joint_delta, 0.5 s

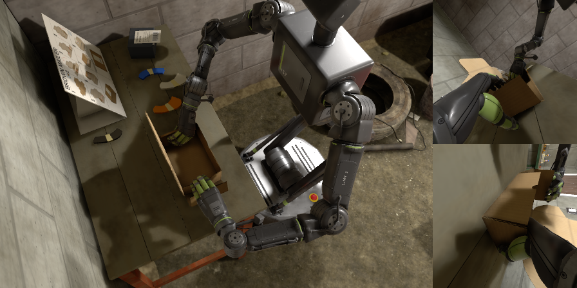R joints 35 44 -56 114 32 -44 -42, 505 -110 828, 76 -11 -65, 6 99 -10, 5, tips 18 38 124, 20 58 124, 4 57 125, -12 57 121, -27 56 109. L joints 35 41 -31 75 127 -76 -84, 480 167 884, 3 -66 -75, -5 75 -66, 91, tips 15 6 124, 21 -100 125, 4 -100 125, -13 -100 122, -28 -99 105. Torso joints 395. Base. Camera 613 589 1995, -18 -45 -87, -91 41 -2

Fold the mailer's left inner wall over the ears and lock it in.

R490499500494486510501495t502515494i500497499m500494497r500499500l500500500 L501470511482462517397501t500501500i500501500m500500500r500499500l501499499 B500500500
